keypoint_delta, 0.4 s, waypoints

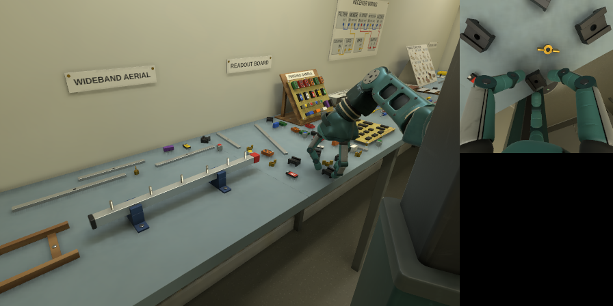R 279 345 620, 0 100 0, 90 0 -44, 43, tips 0 -30 152, 26 15 152, -26 15 152. Base. Camera 368, 0 44 90, 100 0 0

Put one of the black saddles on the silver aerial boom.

R500506500504499498496499502t500501500i499500500m501500500 B500500500
